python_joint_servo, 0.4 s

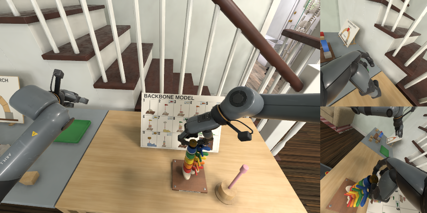R joints 105 82 -118 117 -42 36 119, 442 -100 1004, 0 0 -100, 15 99 0, 12, tips 15 28 107, 26 68 109, 6 45 64, -14 43 56. L joints 5 53 1 130 22 -80 115, 582 354 1085, 66 -39 -64, -42 -90 11, 26, tips 17 -17 108, 27 -76 110, 6 -44 75, -13 -41 66. Torso joints 657. Base. Head 3 39. Camera 135 4 1422, 77 4 -63, 5 -100 0
right.servo_j([1.832, 1.436, -2.055, 2.038, -0.731, 0.632, 2.076])
right.gripper.move(0.012)
right.move_thumb(0.015, 0.028, 0.107)
right.move_index(0.026, 0.068, 0.109)
right.move_middle(0.006, 0.045, 0.064)
right.move_ring(-0.014, 0.043, 0.056)
left.servo_j([0.087, 0.919, 0.009, 2.267, 0.381, -1.388, 2.001])
left.gripper.move(0.026)
left.move_thumb(0.017, -0.017, 0.108)
left.move_index(0.027, -0.076, 0.110)
left.move_middle(0.006, -0.044, 0.075)
left.move_ring(-0.013, -0.041, 0.066)
torso.move(0.657)
base.move(0.000, 0.000, 0.000)
head.move(0.051, 0.685)

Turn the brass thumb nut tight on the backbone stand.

right.servo_j([1.709, 1.212, -1.900, 1.773, -0.591, 1.115, 1.412])
right.gripper.move(0.016)
right.move_thumb(0.015, 0.025, 0.107)
right.move_index(0.026, 0.070, 0.108)
right.move_middle(0.006, 0.045, 0.065)
right.move_ring(-0.014, 0.043, 0.057)
left.servo_j([0.084, 0.918, 0.011, 2.269, 0.381, -1.387, 2.001])
left.gripper.move(0.027)
